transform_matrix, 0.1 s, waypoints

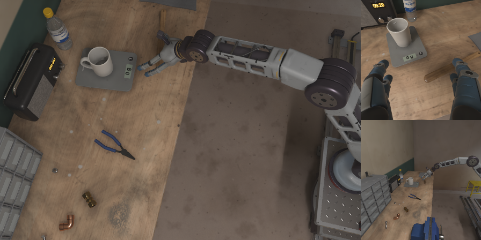R 1122 -199 142, 67 -16 -73, -23 -97 0, 126, tips 19 -75 146, 18 74 147, -18 74 147, -18 -74 147. Base. Camera 906 406 1247, 6 -33 -94, -97 -23 2
matrix: 0.707 -0.233 0.668 1.122 -0.171 -0.972 -0.158 -0.199 0.687 -0.003 -0.727 0.142; gripper: 0.126; thumb: 0.019 -0.075 0.146; index: 0.018 0.074 0.147; middle: -0.018 0.074 0.147; ring: -0.018 -0.074 0.147
base: 0.000 0.000 0.000

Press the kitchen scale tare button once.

done
